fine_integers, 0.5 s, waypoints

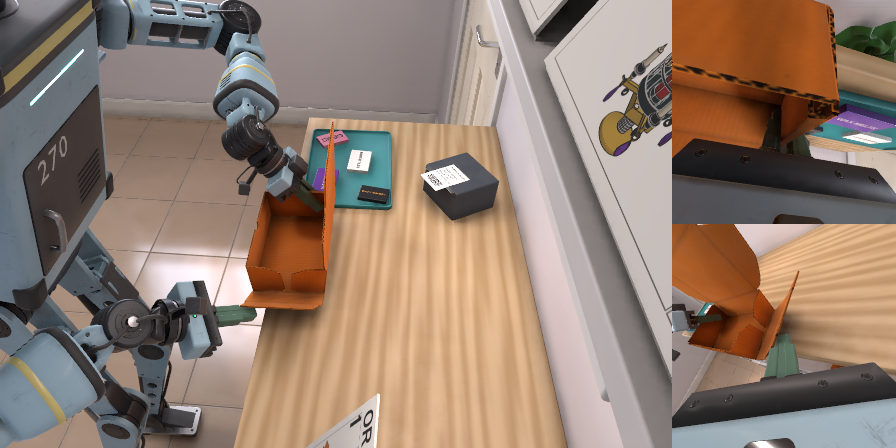R 409 -159 69, 71 54 -45, 45 -84 -30, 0. L 484 172 39, 66 1 -75, -3 100 -1, 9. Base. Camera 613 -734 811, -7 74 -67, 99 10 0
40942,-15879,6932,-22893,-3599,-12524,0,48378,17182,3913,-457,24181,10,902,0,0,0

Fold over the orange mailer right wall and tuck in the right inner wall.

40613,-10338,11200,-25729,-1865,-7850,1400,48381,17003,3588,-264,24037,30,0,-13,4,1
